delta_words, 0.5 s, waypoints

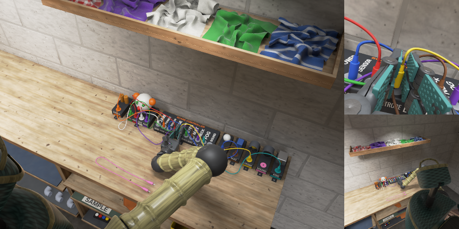R 36 1330 1070, 44 -2 90, 90 0 -44, 11. Camera 2249, 0 75 66, 100 0 0

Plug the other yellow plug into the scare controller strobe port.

R right 1 down 19 tipnear 1 close 11
